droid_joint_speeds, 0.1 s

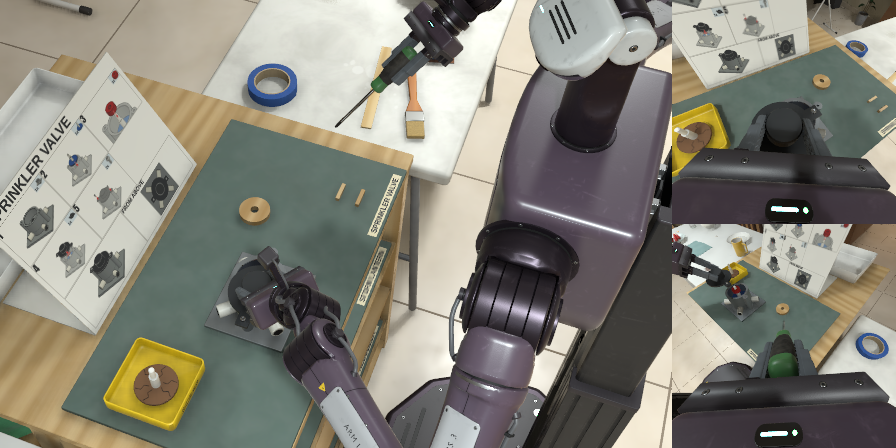R joints 120 124 -119 127 -58 17 -127, 384 -339 272, 53 55 -64, 71 -70 0, 29. L joints -1 50 -28 124 -27 -36 -127, 467 107 163, 63 -43 -64, -57 -82 0, 51. Torso joints 818. Base. Camera 91 801 1434, 19 -55 -81, -94 -35 1

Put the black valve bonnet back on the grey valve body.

[0.00, 0.01, 0.01, 0.02, -0.01, 0.00, 0.00, 1.00, 0.33, -0.57, -0.31, -0.31, 0.07, -0.34, -0.29, 0.63, -0.001, 0.000, 0.000, 0.00]
